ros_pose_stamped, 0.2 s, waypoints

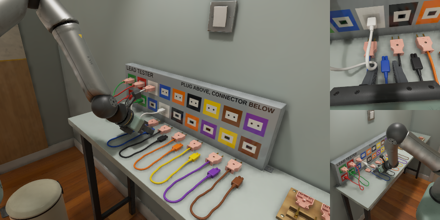R 589 -39 18, 76 0 -66, -1 -100 0, 35. Camera 155 -543 403, 66 63 -41, 70 -71 4
pose: {position: {x: 0.5887, y: -0.0386, z: 0.0178}, orientation: {x: 0.910, y: -0.002, z: 0.415, w: 0.002}}
gripper: {position: 0.0347}

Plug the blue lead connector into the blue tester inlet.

pose: {position: {x: 0.5906, y: -0.0389, z: 0.0172}, orientation: {x: 0.910, y: -0.003, z: 0.415, w: 0.002}}
